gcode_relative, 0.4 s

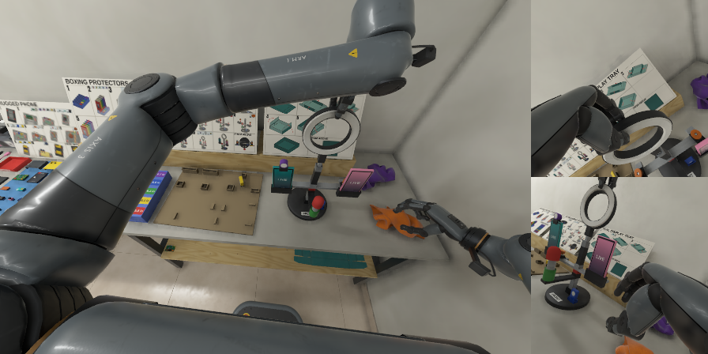R 433 -403 186, 32 49 -81, 82 28 49, 37, tips 17 20 123, 26 73 124, 6 73 125, -13 40 66. L 578 -139 463, 1 0 -100, -100 1 -1, 10, tips 17 -33 123, 25 -60 125, 6 -60 125, -14 -43 56. Head 6 50. Camera 127 7 707, 64 7 -77, 10 -99 0

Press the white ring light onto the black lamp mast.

T2 G91 G1 X-0.3 Y-0.3 Z-17.0 A0.0 B0.0 C0.0 S0.0
T2 M100 (thumb) 0.2 1.0 1.0
